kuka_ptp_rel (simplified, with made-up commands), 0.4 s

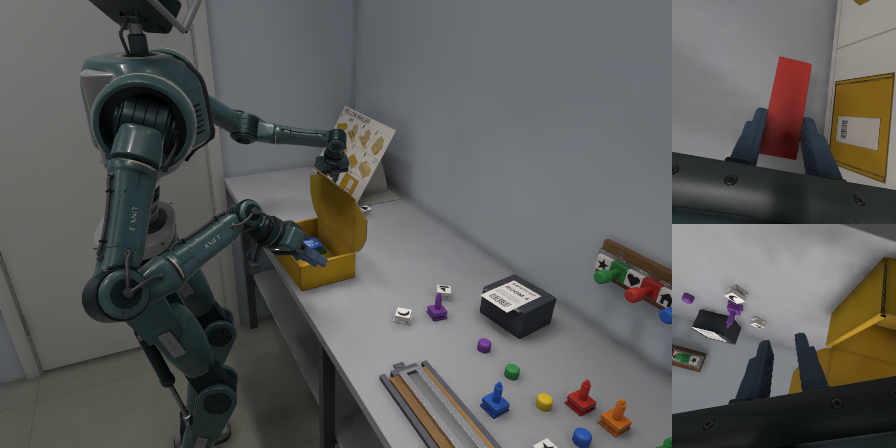R joints -19 43 -22 138 -4 -61 13, 370 -217 896, 75 7 -66, -43 81 -40, 24. L joints 46 33 -46 59 26 -94 -70, 534 426 830, -5 46 -88, 100 9 -1, 35. Torso joints 457. Base. Camera 197 -1142 1456, 20 87 -44, 97 -23 0

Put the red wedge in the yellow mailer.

R: PTP_REL {A1 0.07, A2 0.01, A3 0.00, A4 -0.08, A5 0.09, A6 0.02, A7 -0.02}
L: PTP_REL {A1 -10.69, A2 10.74, A3 4.03, A4 25.57, A5 4.18, A6 -9.81, A7 7.69}
L: GRIP(30.2)
